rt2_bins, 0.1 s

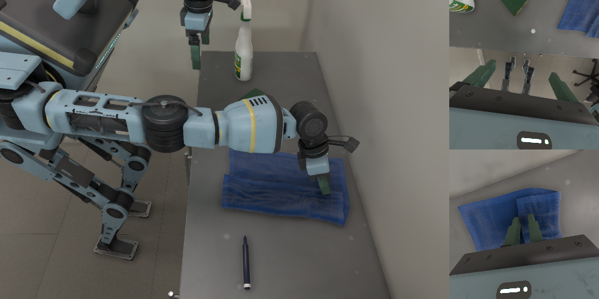R 792 -217 36, 38 -15 -91, 0 -99 16, 18. L 432 22 238, 0 0 -100, 0 -100 0, 110. Camera 614 -766 753, -10 66 -75, 99 15 1

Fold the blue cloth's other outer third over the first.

0 128 131 135 128 128 128 214 128 128 128 128 128 128 0
